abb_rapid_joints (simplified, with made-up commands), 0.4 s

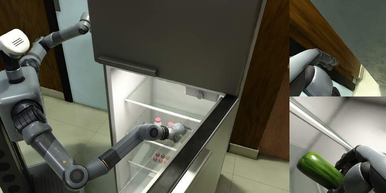R joints 23 53 -21 95 24 -38 37, 722 -351 710, 48 1 -87, 87 3 48, 36, tips 17 19 123, 26 71 125, 6 72 124, -15 71 121. L joints 42 85 -12 116 78 -87 39, 560 334 915, 0 0 -100, -100 0 0, 96, tips 17 13 122, 29 -106 124, 6 -107 125, -18 -107 121. Torso joints 375. Camera 201 -1128 1600, 31 76 -58, 92 -38 0
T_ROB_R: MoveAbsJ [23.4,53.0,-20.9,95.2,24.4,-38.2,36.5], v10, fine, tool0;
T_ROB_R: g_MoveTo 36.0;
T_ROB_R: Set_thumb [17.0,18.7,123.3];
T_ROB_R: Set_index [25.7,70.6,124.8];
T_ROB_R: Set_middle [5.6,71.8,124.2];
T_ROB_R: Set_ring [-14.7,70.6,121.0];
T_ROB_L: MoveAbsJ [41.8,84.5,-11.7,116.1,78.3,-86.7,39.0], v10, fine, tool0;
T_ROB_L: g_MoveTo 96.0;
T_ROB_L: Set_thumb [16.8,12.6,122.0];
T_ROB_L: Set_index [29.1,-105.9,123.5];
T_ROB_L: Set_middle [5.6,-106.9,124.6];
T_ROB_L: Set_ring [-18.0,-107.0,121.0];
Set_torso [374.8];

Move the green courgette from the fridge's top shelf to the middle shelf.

T_ROB_R: MoveAbsJ [30.2,42.9,-27.4,78.1,16.5,-29.5,33.9], v300, fine, tool0;
T_ROB_R: g_MoveTo 21.1;
T_ROB_R: Set_thumb [18.1,38.5,119.3];
T_ROB_R: Set_index [24.7,60.2,122.5];
T_ROB_R: Set_middle [5.6,66.6,123.1];
T_ROB_R: Set_ring [-14.5,68.4,121.2];
T_ROB_L: MoveAbsJ [41.6,84.6,-11.5,116.1,78.4,-86.6,39.0], v10, fine, tool0;
